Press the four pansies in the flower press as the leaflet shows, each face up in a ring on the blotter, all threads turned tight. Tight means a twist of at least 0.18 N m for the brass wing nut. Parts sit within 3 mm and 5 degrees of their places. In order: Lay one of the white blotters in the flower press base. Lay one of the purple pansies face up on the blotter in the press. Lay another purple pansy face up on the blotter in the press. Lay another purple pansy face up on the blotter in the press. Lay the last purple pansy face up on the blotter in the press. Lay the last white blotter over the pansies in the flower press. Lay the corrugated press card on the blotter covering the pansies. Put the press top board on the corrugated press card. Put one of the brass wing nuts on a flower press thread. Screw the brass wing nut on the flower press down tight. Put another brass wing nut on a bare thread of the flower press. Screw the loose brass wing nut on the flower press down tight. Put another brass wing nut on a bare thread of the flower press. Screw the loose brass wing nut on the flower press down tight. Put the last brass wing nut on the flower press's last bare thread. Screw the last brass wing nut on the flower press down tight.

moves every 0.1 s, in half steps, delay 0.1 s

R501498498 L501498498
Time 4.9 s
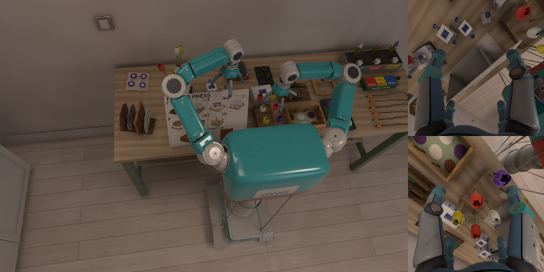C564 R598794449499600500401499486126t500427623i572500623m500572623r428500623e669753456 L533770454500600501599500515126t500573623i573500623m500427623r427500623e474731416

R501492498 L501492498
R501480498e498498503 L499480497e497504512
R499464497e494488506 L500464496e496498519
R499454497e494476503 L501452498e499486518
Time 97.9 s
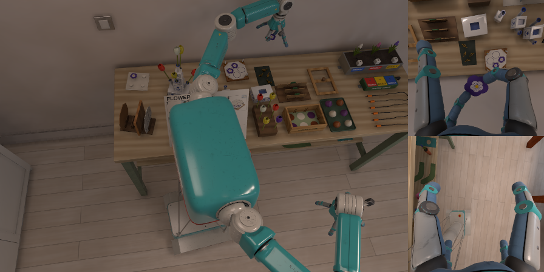C564 R632760298533594508452524416126t500420619i580500619m500580619r420500619e588714226 L595762520500600500433500426034t500524611i591500613m500477611r409500613e530723492

R496496502 L494498503 B495472476
hold
R498496500 L494496501
hold
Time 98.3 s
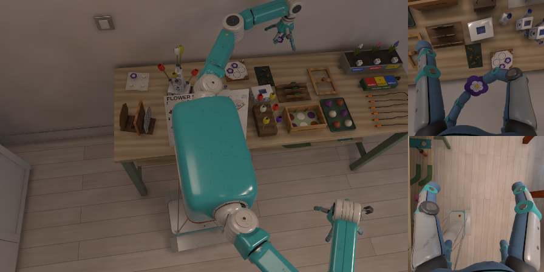C564 R630760295534594507449524418126t500420619i580500619m500580619r420500619e583714224 L601762518500600500431500428034t500524611i591500613m500477611r409500613e535723491

hold
R500498500
hold
hold
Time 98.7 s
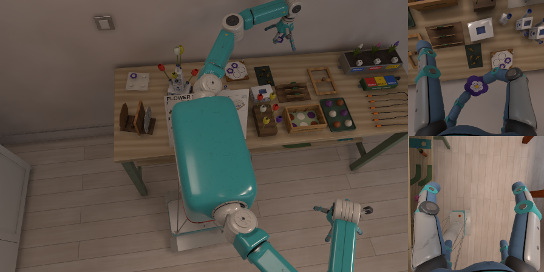C564 R629760294534594507449524418126t500420619i580500619m500580619r420500619e583714224 L601762517500600500430500428034t500524611i591500613m500477611r409500613e535723491

hold
hold
L498498500
L498500500 B500500500
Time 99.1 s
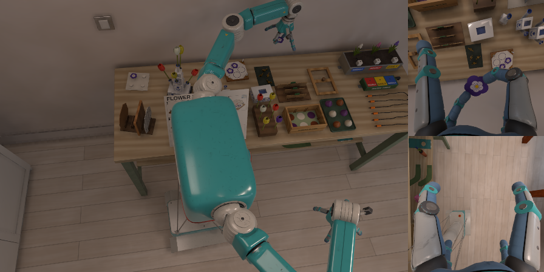C564 R629760294534594506448524418126t500420619i580500619m500580619r420500619e582714224 L601762517500600500430500428034t500524611i591500613m500477611r409500613e535723491

L485524506500498500500
L470554515500496500500
L450582526500492500500
L440600530500488498500
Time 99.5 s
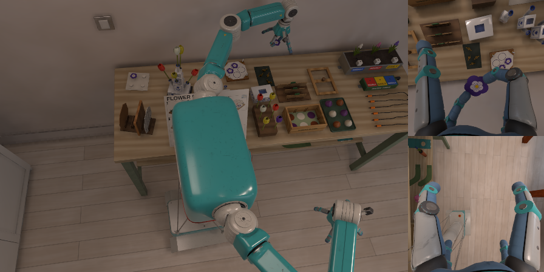C564 R629760294534594506448524418126t500420619i580500619m500580619r420500619e582714224 L596773520500600500433500426034t500524611i591500613m500477611r409500613e529726494

L438610530500486500500
L440614530500486500500
L440614532500488500500
L438612532500488498500
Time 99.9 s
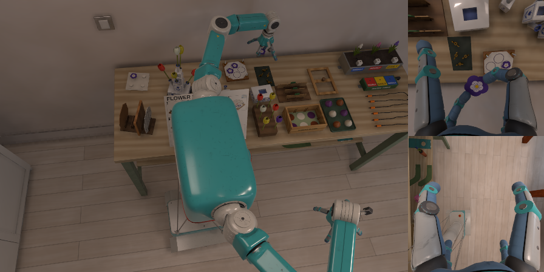C564 R629760294534594507448524418126t500420619i580500619m500580619r420500619e582714224 L584795527500600500440500420034t500524611i591500613m500477611r409500613e520731496

L438610532500486498500
L440610532500486500500
L446610527500488500500
L455606523500492500500
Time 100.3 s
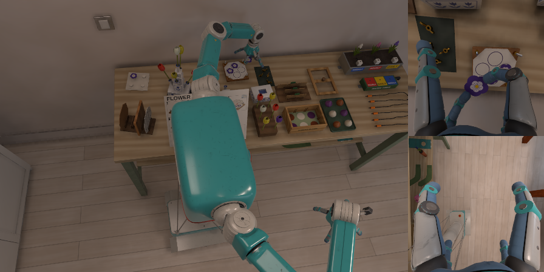C564 R629760294534594507448524418126t500420619i580500619m500580619r420500619e582714224 L571820534500600500448500415034t500524611i591500613m500477611r409500613e515739497

L472590515500496500500
L488568504
L498536500
L500510500
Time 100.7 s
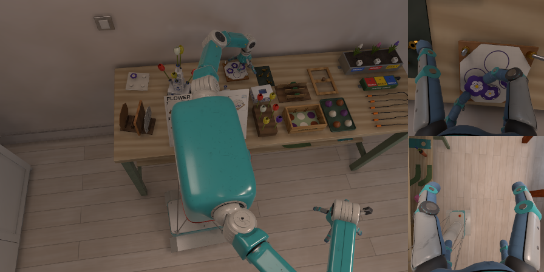C564 R629760294534594506448524418126t500420619i580500619m500580619r420500619e582714224 L566839536500600500450500413034t500524611i591500613m500477611r409500613e517751495

hold
hold
hold
L500512500500496500500
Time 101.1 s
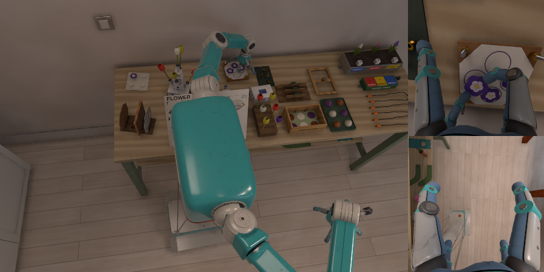C564 R629760294534594506448524418126t500420619i580500619m500580619r420500619e582714224 L566839536500600500450500413034t500524611i591500613m500477611r409500613e517752495

L502524502500492500500i502500499
L500520502500494500500t500499500i501500500m500501500
Lt500501500m500499500
Lt500502500m500498500
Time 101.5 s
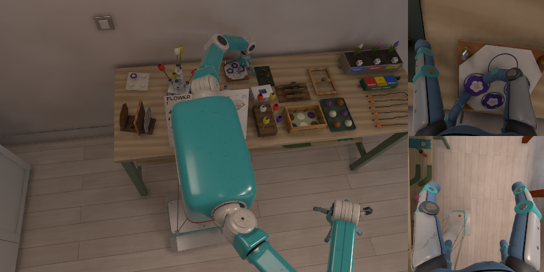C564 R629760294534594506448524418126t500420619i580500619m500580619r420500619e582714224 L567843537500600500454500411034t500525611i591500613m500477611r409500613e519755494

Lt500504500m500496500
Lt500505500i502500499m500494500r499500499
Lt500503500i504500497r497500497
Li505500496r496500497
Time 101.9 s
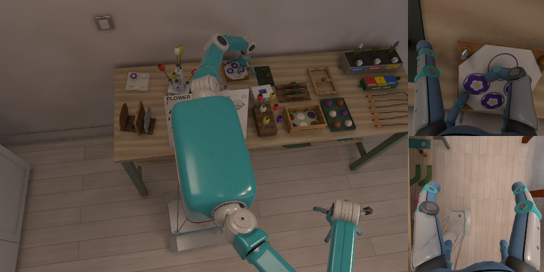C564 R629760294534594506448524418126t500420619i580500619m500580619r420500619e582714224 L567843537500600500454500411043t500529611i591500613m500473611r409500613e519755494

Li504500496r496500497
Li503500497
Li502500498r498500499
Li502500498
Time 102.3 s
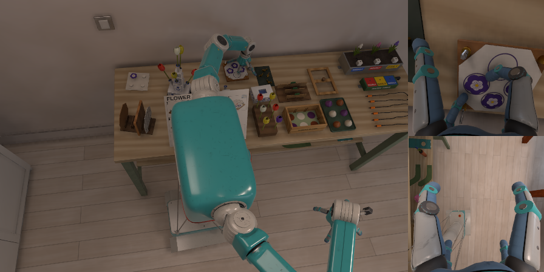C564 R629760294534594506448524418126t500420619i580500619m500580619r420500619e582714224 L567843537500600500454500411046t500530611i593500611m500471611r405500609e519755494

hold
L500492498t500501500m500498500
L500468500i502500498
L504440497500498500500
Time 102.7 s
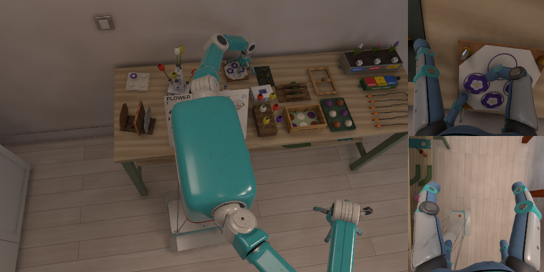C564 R629760294534594506448524418126t500420619i580500619m500580619r420500619e582714224 L567842537500600500454500411047t500530611i592500612m500470611r404500608e519755494

L518414489500494500500i502500498
L535400478500488500500i502500498
L552396469500482500500
L561396464500478500500
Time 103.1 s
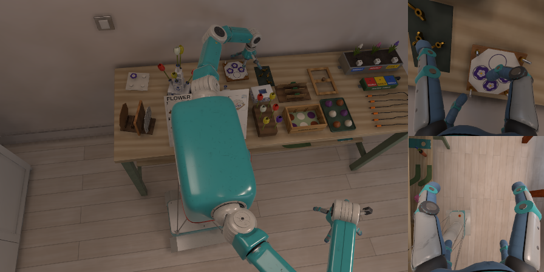C564 R629760294534594506448524418126t500420619i580500619m500580619r420500619e582714224 L572823533500600500460500408049t500531611i591500613m500469611r404500608e516744497

L563396461500476500500
L563396461500476500500i504500497
L563394461500476500500
L565396461500476500500e545470491
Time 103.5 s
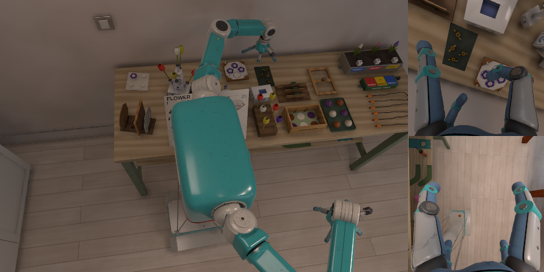C564 R629760294534594506448524418126t500420619i580500619m500580619r420500619e582714224 L586801525500600501477501403049t500531611i591500613m500469611r404500608e520735496

L565396461500476500500i503500497
L563396461500476500500i503500497
L561396462500478500500i503500497
L559400464500478500500
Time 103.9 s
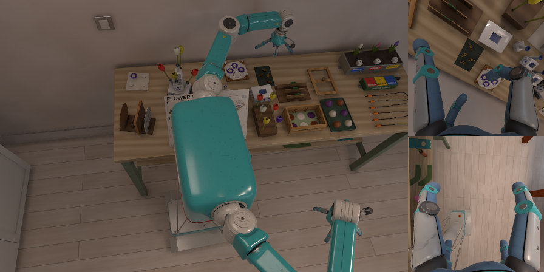C564 R629760294534594506448524418126t500420619i580500619m500580619r420500619e582714224 L602775516500600500497500400049t500531611i593500611m500469611r404500608e534727492

L548420470500484500500
L535444478500490500500
L516470489500494500500
hold
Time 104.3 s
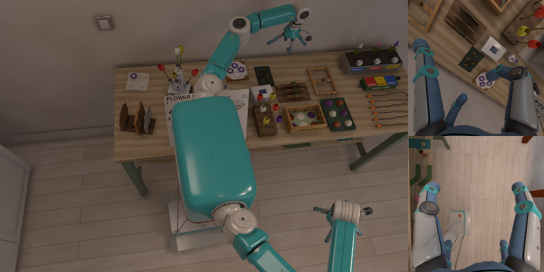C564 R629760294534594506448524418126t500420619i580500619m500580619r420500619e582714224 L610763511500600500506500400049t500531611i593500611m500469611r404500608e542724488

hold
hold
hold
hold
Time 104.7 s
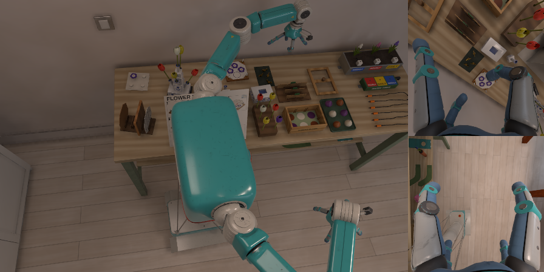C564 R629760294534594506448524418126t500420619i580500619m500580619r420500619e582714224 L610763511500600500506500400049t500531611i593500611m500469611r404500608e543723488

hold
L496498501
hold
hold
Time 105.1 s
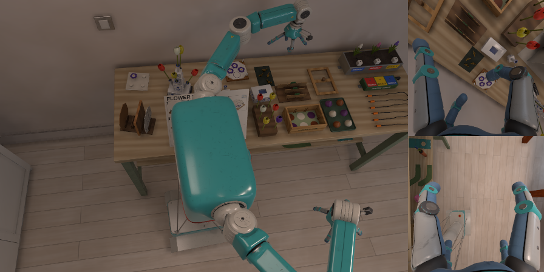C564 R629760294534594506448524418126t500420619i580500619m500580619r420500619e582714224 L610763511500600500506500400049t500531611i593500611m500469611r404500608e543723488

hold
B496500500
B483500500
B469500499
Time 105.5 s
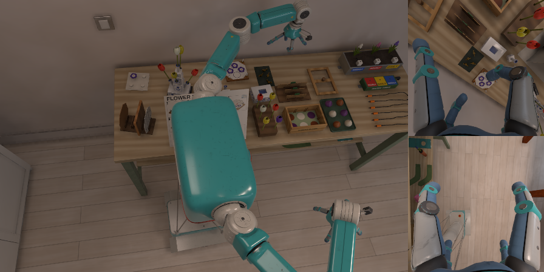C564 R628760294533594507449524418126t500420619i580500619m500580619r420500619e580714224 L607764511499600500507500400049t500531611i593500611m500469611r404500608e538723488

B461501497
B461501496
B471501496
B486501497
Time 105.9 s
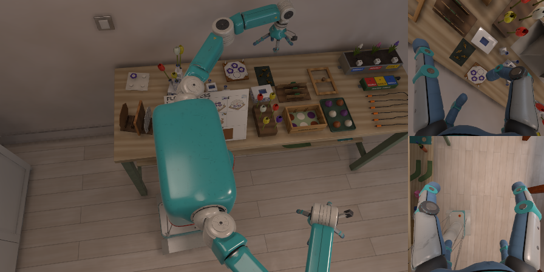C564 R610759291534594507449525418126t500420619i580500619m500580619r420500619e567714221 L590762508501600500507500400049t500531611i593500611m500469611r404500608e526723485

hold
hold
hold
hold
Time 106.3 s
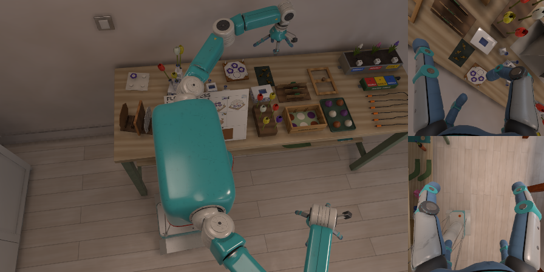C564 R611760290533594506448524418126t500420619i580500619m500580619r420500619e563714220 L592763507500600500506500400049t500531611i593500611m500469611r404500608e524723484

hold
hold
hold
hold
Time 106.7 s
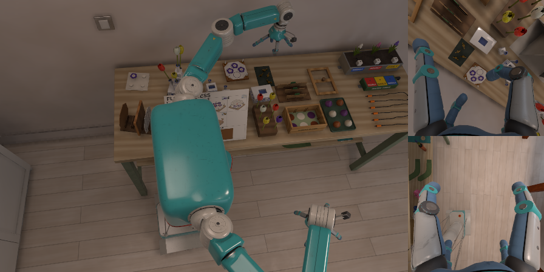C564 R610760290534594506448524418126t500420619i580500619m500580619r420500619e563714220 L591763507500600500506500400049t500531611i593500611m500469611r404500608e524723484

hold
B500500501
B500500506
B501500516
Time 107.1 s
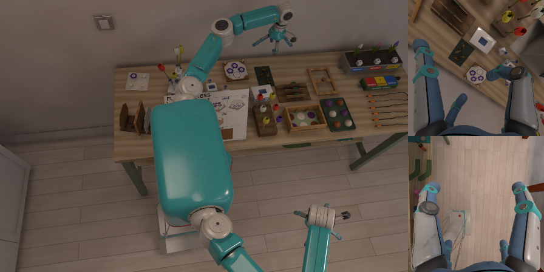C564 R610760290534594507448524418126t500420619i580500619m500580619r420500619e563714220 L591763507500600500506500400049t500531611i593500611m500469611r404500608e524723484

B503500529
L494496501 B503501541
R500498502 L496498502 B504502549
B505504557
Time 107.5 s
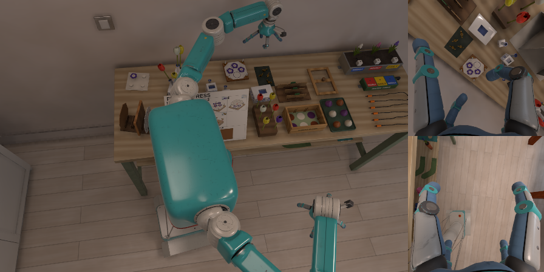C564 R617760303533594511458524412126t500420619i580500619m500580619r420500619e579714228 L572763516500600500518500402049t500531611i593500611m500469611r404500608e508723486

R502498504 L500500502 B506505564
L498498502 B506507567
B506510568
B506512568
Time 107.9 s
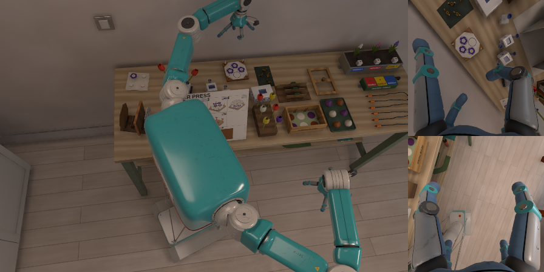C564 R626760331530594517478524405126t500420619i580500619m500580619r420500619e606714249 L536763529500600500539500408049t500531611i593500611m500469611r404500608e480723485

B507515568
B508517568
B508519564
B509521555
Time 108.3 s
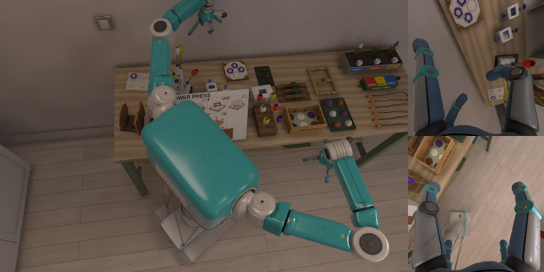C564 R630760357526594523498524403126t500420619i580500619m500580619r420500619e624714269 L501763532500600500557500418049t500531611i593500611m500469611r404500608e459723480

B508524546
B507525534
R499498497 L504500500 B506527523
B505528517
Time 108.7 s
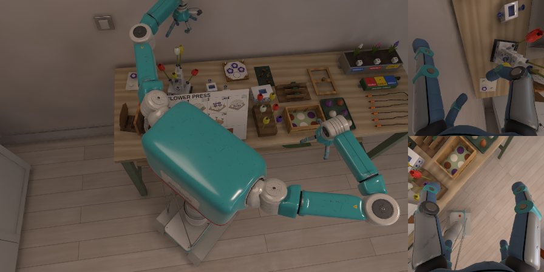C564 R629760381521594527515524404126t500420619i580500619m500580619r420500619e640714297 L472763531500600500571500429049t500531611i593500611m500469611r404500608e436723470

B503530506
L499496497
R497496493
hold
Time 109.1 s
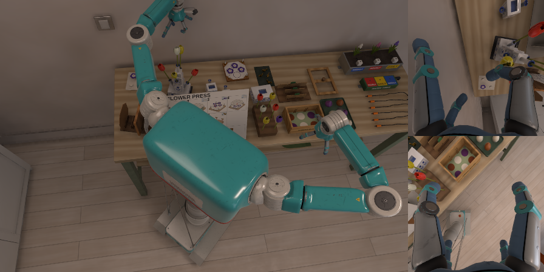C564 R629760382521594527516524404126t500420619i580500619m500580619r420500619e641714299 L471763531500600500571500430049t500531611i593500611m500469611r404500608e436723469

hold
R500498500
hold
hold
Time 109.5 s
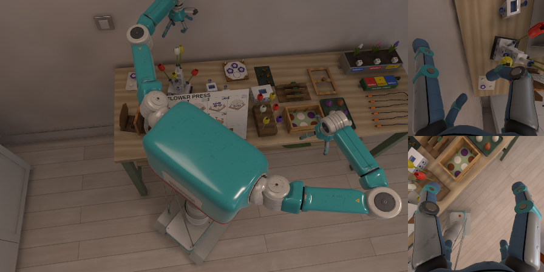C564 R629760382521594527516524404126t500420619i580500619m500580619r420500619e641714299 L471763531500600500571500430049t500531611i593500611m500469611r404500608e436723469

hold
L470514495500502500500 B500500500
L439532492500504500500
L410550488500504500500
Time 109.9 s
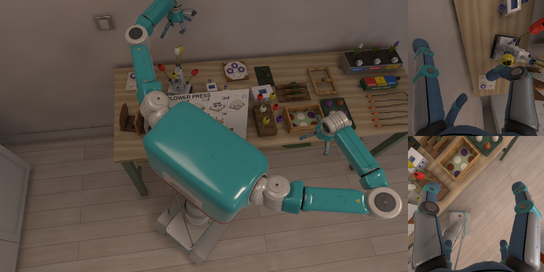C564 R630760382521594527516524404126t500420619i580500619m500580619r420500619e641714299 L465767531500600500570500429049t500531611i593500611m500469611r404500608e430725468

L398566485501508498500
L398578485498508499500
L405586485498508499500
L413594485500510500500
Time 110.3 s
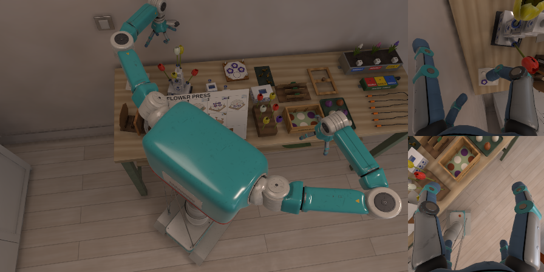C564 R629760382521594527516524404126t500420619i580500619m500580619r420500619e641714299 L443784528500600500566500425049t500531611i593500611m500469611r404500608e415728461

L415598484500510500500
L415598481500508500500
L415596481500508500500
L416596479500508500500
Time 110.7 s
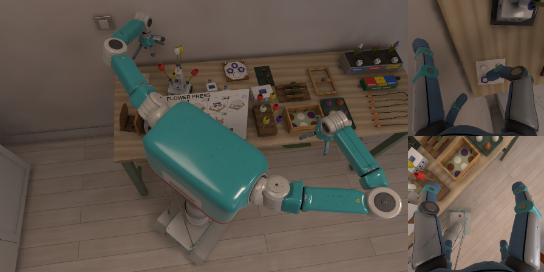C564 R629760382521594527516524404126t500420619i580500619m500580619r420500619e641714299 L427803525500600500561500421049t500531611i593500611m500469611r404500608e409732458

L417598478500508500500
L416596475501508498500
L421592476501508498500
L434574481500506500500
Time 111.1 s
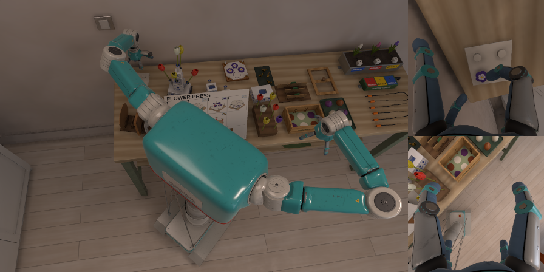C564 R629760382521594527516524404126t500420619i580500619m500580619r420500619e641714299 L409825520500600500556500417049t500531611i593500611m500469611r404500608e405740455

L454552487500504500500
L477524492
L493506496
hold
